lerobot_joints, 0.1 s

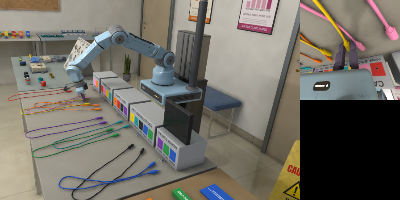R joints -9 61 -24 82 10 68 153, 612 -35 15, -24 8 -97, -29 -96 0, 11. Torso joints 557. Base. Camera 1022 1463 630, -48 -80 -37, -87 49 7
{"j1.pos": -9.0, "j2.pos": 61.2, "j3.pos": -23.8, "j4.pos": 82.0, "j5.pos": 9.6, "j6.pos": 68.2, "j7.pos": 153.3, "grip.pos": 16, "t1.pos": 557.1, "forward.pos": 0.0, "left.pos": 0.0, "turn_left.pos": 0.0}

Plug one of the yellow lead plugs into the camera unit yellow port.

{"j1.pos": -9.1, "j2.pos": 60.6, "j3.pos": -23.9, "j4.pos": 82.6, "j5.pos": 9.5, "j6.pos": 68.3, "j7.pos": 153.2, "grip.pos": 0, "t1.pos": 557.2, "forward.pos": 0.0, "left.pos": -0.3, "turn_left.pos": 0.0}
